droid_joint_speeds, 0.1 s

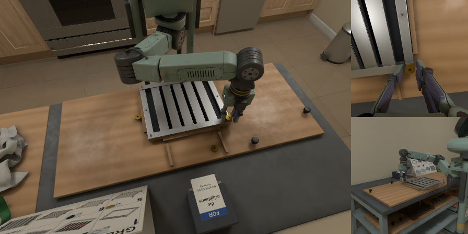R joints 39 106 -74 103 -71 101 -105, 679 119 948, 0 0 -100, 14 99 0, 31. Torso joints 584. Base. Camera 1026 -164 1556, -54 12 -84, 24 97 -1

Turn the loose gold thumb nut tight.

[-0.01, 0.00, -0.01, 0.01, -0.01, 0.00, -0.06, 0.88, 0.003, 0.000, 0.000, 0.00]
